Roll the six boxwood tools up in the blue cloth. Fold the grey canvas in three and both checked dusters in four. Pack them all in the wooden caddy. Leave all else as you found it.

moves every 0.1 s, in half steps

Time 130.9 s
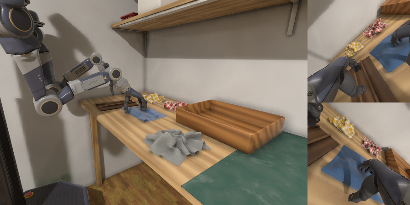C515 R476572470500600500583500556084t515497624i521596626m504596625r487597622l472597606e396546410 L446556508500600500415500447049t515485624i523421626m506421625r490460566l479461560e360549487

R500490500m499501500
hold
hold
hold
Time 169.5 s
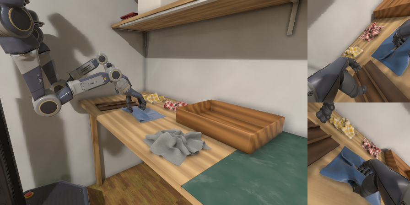C515 R477573470503600501582497557034t516528623i521577625m504578624r488579621l473581610e396546410 L452556516500600500407501462050t515486624i524421626m506420625r490460566l479461560e364546492

R495514496t500505499i500491500m500491500r500490500l500490500
Rt500497500i500494500r500491500l499491500
Rt500496501i500496500m500495500r500493500
Rt500498501i500497500m500495500r500496500l500496500
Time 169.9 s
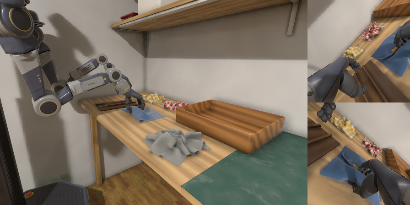C515 R476574470501600500582499557032t516525623i521572625m504572624r488570621l472571610e396546409 L452556516500600500407500462050t515486624i524421626m506420625r490460566l479461560e364546492

Rt500499501m500498500r500497500
R499502497t500499501l500498500
Rm500499500r500497500l500498500
Rl500498500
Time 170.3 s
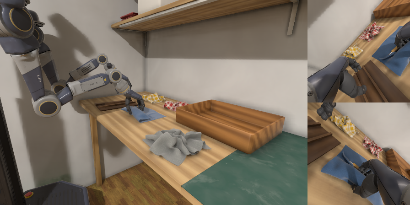C515 R476575470501600500582499557033t516523624i521571625m504570625r488567622l472569610e396547409 L452556516500600500407501462050t515486624i524421626m506420625r490460566l479461560e364546492

hold
Rt499500500r500498500l500498500
hold
hold
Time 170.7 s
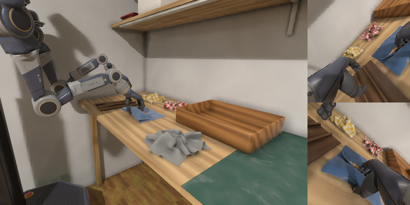C515 R476575470501600500582499557033t515523624i521571625m504570625r488566622l472567610e396547409 L452556516500600500407501462050t515486624i524421626m506420625r490460566l479461560e364546492

Rm500499501
hold
Rt500499500
Ri500501500m500501500r500502500l500503500
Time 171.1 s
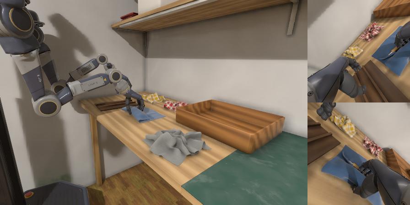C515 R476575470501600500582499557033t515522624i521571625m504569626r488565622l472567610e396546409 L452556516500600500407500462050t515486624i524421626m506420625r490460566l479461560e364546492

R498498499t500496500i500504501m500505500r500508500l500508500
Rt500494500i500507501m500509500r500511500l500512500
Ri500506500r500511500l500511499
hold
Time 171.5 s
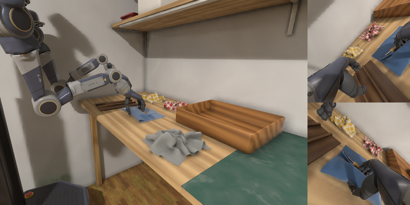C515 R476574470501600500582499557046t515516624i521578626m504577626r488577622l473579609e396546409 L452556516500600500407500462050t515486624i524421626m506420625r490460566l479461560e364546492

hold
Rl500501500
hold
R499498497
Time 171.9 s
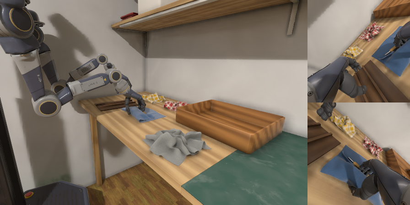C515 R476574470501600500582499557048t515515624i521578625m504578626r488579622l472581609e396546409 L452556516500600500407500462050t515486624i524421626m506420625r490460566l479461560e364546492

R499496497
R499494497
R498494499t500499500i500501500m500501500r500501500l500501500 Lt500497500i500503500m500503500
R498488499 L499500497t500495500i500502500m500502500
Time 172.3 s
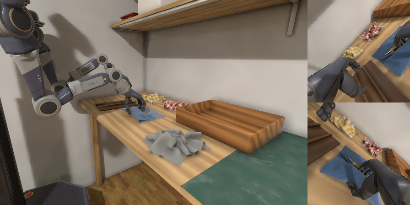C515 R476573470501600500582499557049t515515624i521579625m504578626r487579622l472581609e396546409 L452556516500600500407500462047t515484624i524422626m506422625r490460566l479461560e364546492

R498480499 L503500495t500498500
R499474497 L505504489t500495500i500503500m500502500l500500499
R501468498499500502500 L507506486t500501500i500501500m500501500l500499500
R501466498 L510506485t500501500
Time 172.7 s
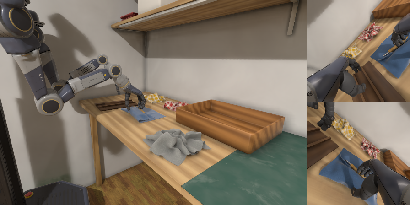C515 R476568470501600500582499557050t515515624i521579625m504579626r487580622l472582609e397546412 L454557514500600500407500462042t515481624i524425626m506424625r490460566l479461559e365546491

R500470496 L511506483t499500500i500501500m500502500
R508478488500498500500 L515506478t500496500i500503500r500500499l500500499
R519482478500494500500 L517506475t500499500i500501500r499500500l500501500
R538486463500488500500e519492516 L521506470500498500500r499500500
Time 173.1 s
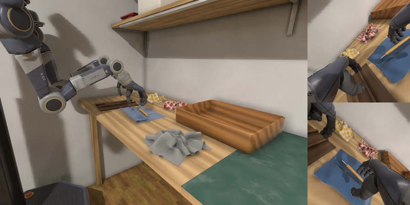C515 R479563466500600500580500560050t515515624i521579625m504579626r487580622l473582609e399545414 L458559509500600500407500462039t515480624i524426626m506425625r490460566l479461559e366546491

R550490451500482500500 L526506466t500501500r500500501
R558490446500480500500 L527506462500496500500
R560492445500480500500 L526506464
R552492452502482501500 L522504468498498499500
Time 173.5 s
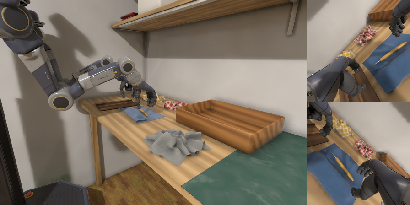C515 R492561455500600500570500571050t515515624i521579625m504579626r487580622l472582609e407542417 L464560501500600500408500460040t515481624i524425626m506426625r490460567l479461560e370545490

R539494461500486500500 L516504477498498499500
R523494476501492498500 L508502488
L502498496
hold
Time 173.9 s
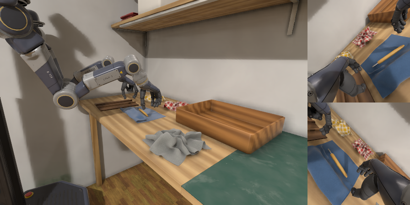C515 R497560451500600501566499575050t515515624i521579625m504579626r487580622l473582609e413540418 L466561499500600500409500459040t515481624i524425626m506426625r490460567l479461560e371544490

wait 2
R498500499
L498500499
R498502499
L497500501
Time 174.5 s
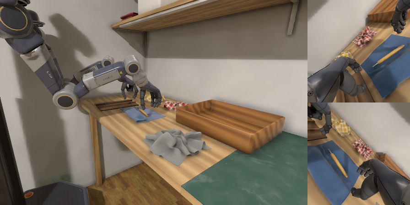C515 R497561451500600501567499575050t515515624i521579625m504579626r487580622l473582609e412540418 L466561499500600500409500459040t515481624i524425626m506426625r490460567l479461560e371544490

hold
hold
hold
R497508496500504500500t500505500i500495500m500495500r500495500l500494500 L505508494501496498500t500499500i500502500m500501500r500500499
R495518493500510500500 L511518487501492498500t501493499i500504499m500504499r500500498l500499499
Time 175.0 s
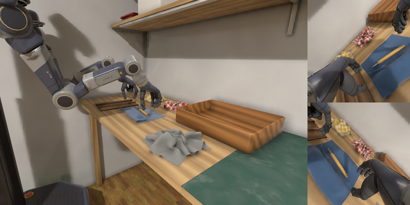C515 R497562451500600501568499574048t515515624i521578625m504578626r488579622l472581609e412541417 L466562499501600500409500458040t515481624i524426626m506426625r490460566l479461560e371545490

R494524490501512498500t500505500i500495500m500494500r500495500l500494500 L513524482501490498500t500497500i500502500m500502500r500500499
R494526490501514498500t500502500i500499500m500499500r500497500 L515526483501488498500t500492499i500504499m500504499r500499498l500500498
R495528493501512498500t501509498i500495499m500497499 L512526484501490498500t500502500i500499500m500499500r500500501l501500501
R496526494501508498500t500502500i500499500m500498500 L508526488501494498500i500499500
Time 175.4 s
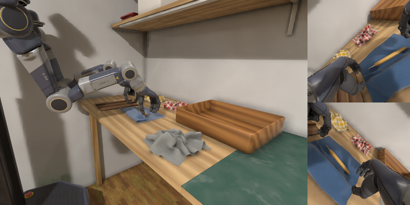C515 R496568449501600501574498567037t515521624i521573625m504573625r488573622l473575609e407543414 L469567495501600500413501451030t515475624i524430625m506429625r490460565l478461558e372544488

R497522496t500508498i500495499m500496499 L503524493t500504501
R496520498t500499501i500500501m500499500 L501520498500498500500
R497518501t500497501i500501501m500501500 L501518498
R498516499 L499516497
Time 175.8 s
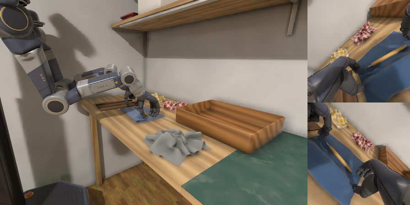C515 R496572448501600501575498566032t515524624i521572625m504571625r488573622l473575609e406545412 L470572494502600500414502450036t515479624i524428625m506427625r490460566l479461560e371545488

R498512499i500501500 L498514499
R498510499 L498510499
L498504499
hold
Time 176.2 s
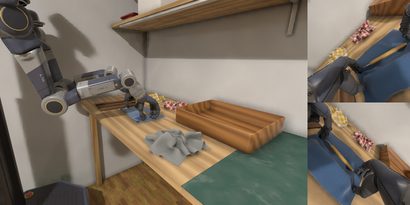C515 R496575448501600501575498566036t515521625i521572625m504572625r488573622l473575609e405545411 L470575494502600500414502450036t515479624i524428625m506427625r490460566l479461560e371545487

hold
hold
Rt500505500i500495500m500495500r500495500l500495500 Lt500494500i500504500m500504500
hold
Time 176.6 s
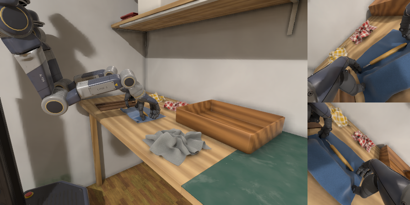C515 R496575448501600501575498566035t515522625i521572625m504571625r488572622l472574609e405545411 L470575494502600500414502450034t515478624i524428625m506428625r490460566l479461560e371545487

Rt500505500i500495500m500495500r500495500l500495500 Li500505500m500504500
Rt500505500i500494500m500495500r500495500l500495500 Lt500495500i500505500m500504500
Rt500505500i500495500m500495500r500495500l500495500 Lt500496500m500504500
Rt500505500i500494500m500495500r500495500l500495500 Lt500496500i500505500m500504500
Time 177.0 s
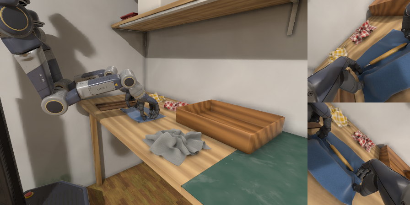C515 R496575448501600501575498566021t516528625i521564626m504564625r488565622l472567609e405545411 L470575494502600500414502450022t515471625i524435625m506434625r490460566l479461560e371545487

Rt499505500i500494500m500495500r500495500l500495500 Lt500496500i500505500m500504500
Rt499505500i500494500m500495500r500495500l500495500 Lt500496500i500505500m500504500
Rt500505500i500494500m500495500r500495500l500495500 Lt500496500i500505500m500504500
Rt500506500i500494500m500495500r500494500l500495500 Lt499495500i500505500m500504500
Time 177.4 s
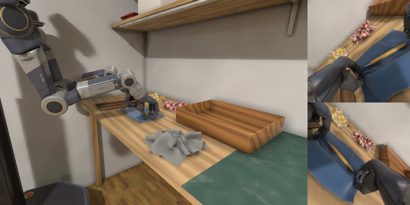C515 R496575448501600501575498566009t515533625i521557626m504558625r488559622l472561609e405545411 L470575494502600500414502450012t516466625i524440625m506438625r490460566l479461560e371545487

Rt500506500i500494500m500495500r500494500l500495500 Lt499495500i500505500m500504500
Rt500506499i500493499m500495500r500494500l500495500 Lt500495500i500505500m500504500
Rt500507500i500493499m500495500r500494500l500495500 Lt500495500i500505500m500504500
Rt500507500m500495500r500494500l500495500 Lt500495500i500506500m500504501
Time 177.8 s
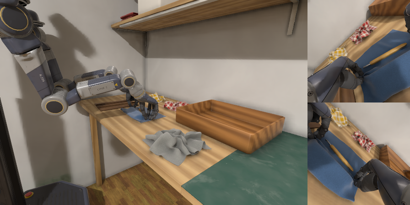C515 R496575448502600501575498566000t515538625i522552626m504552625r487552622l472555609e405545411 L470575494502600500414502450001t515461625i524446626m506443625r490460566l479461560e371545487

Rt500508499i499495498m500495500r500495500l500495500 Lt500494499i500506499m500504500
Rm500499499l500496500 Lt500494500i500506499m500505500
Rt501513496i499494498m501497499 Lt500493499m500506499
Rt503519493i499492497m501496497 Lt500498499m500507500
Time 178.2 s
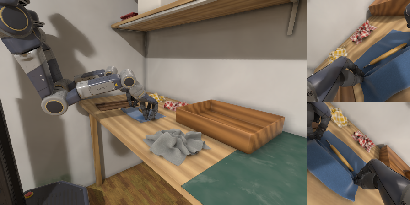C515 R496575448501600501575498566000t514540626i521546624m504550626r487547622l472549609e405545411 L470575494502600500414502450000t515460626i525450626m507446627r490460566l479461560e371545487

Rt503522491i499492496m501494497 Lm500508499
Rt503521492 Lt501486496i498505498m499505497r500500499l500500499
Ri499491496 Lt502477494i497507497m499506495r500500497l500500497
Lt503471491i496509496m499508494
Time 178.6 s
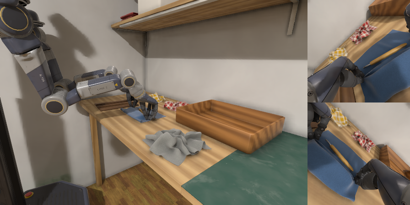C515 R496575448501600501575498566000t512542625i521547625m504550626r487547622l472549609e405545411 L470575494502600500414502450000t514461626i525452625m507448626r490460565l479461559e371545487

Lr500500497
Lr500500497l501500498
Lt503474491l501499498
Lr500500497l501499498
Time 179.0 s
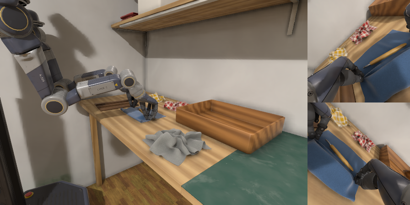C515 R496575448502600501575498566000t512542625i521547625m504550626r487547622l472549609e405545411 L470575494502600500414502450000t514460626i524452625m508447626r490460561l479460556e371545487

Lr500500497l500500498
Ll500500498
Lr500499497l500500498
Ll500499498
hold
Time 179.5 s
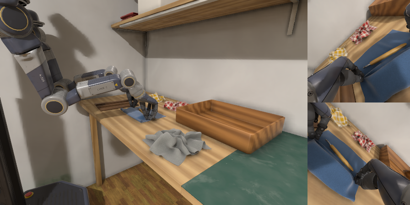C515 R496575448502600501575498566000t512542625i521547625m504550626r487547622l472549609e405545411 L470575494502600500414502450000t514460626i524452625m508447626r490459557l479459552e371545487

Lr499499499l500499499
Lr499499499l500499499
hold
Lr500498499
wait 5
R498494499501500498500 L496494498503500499500
R496486498 L495486497504500497500
